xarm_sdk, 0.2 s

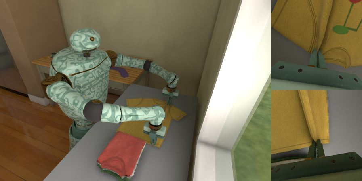R 623 -97 15, 0 -1 -100, 100 9 0, 4. L 590 291 15, 0 0 -100, -100 -7 0, 4. Base. Camera 800 -646 710, -40 75 -53, 88 47 0
right.set_servo_cartesian([623.1, -97.4, 15.2, -180.0, 0.4, 95.1])
right.set_gripper_position(33)
left.set_servo_cartesian([590.1, 290.9, 14.9, -180.0, -0.3, -85.7])
left.set_gripper_position(28)
base.move(0.0, 0.0, 0.0)

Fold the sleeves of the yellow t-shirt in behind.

right.set_servo_cartesian([622.1, -96.5, 21.5, -179.9, 0.4, 95.0])
right.set_gripper_position(25)
left.set_servo_cartesian([589.0, 292.4, 21.2, -180.0, -0.2, -85.8])
left.set_gripper_position(0)
base.move(-0.1, 0.1, 0.0)
